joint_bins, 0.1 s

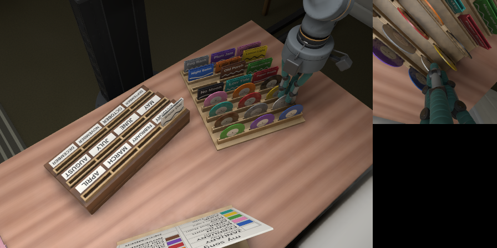R joints -24 16 67 69 -14 51 103, 661 129 74, -1 -1 -100, -95 30 1, 11. Torso joints 859. Base. Camera 922 -416 764, -43 33 -84, 61 79 0

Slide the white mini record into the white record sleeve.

128 128 128 128 128 128 128 12 128 128 128 128
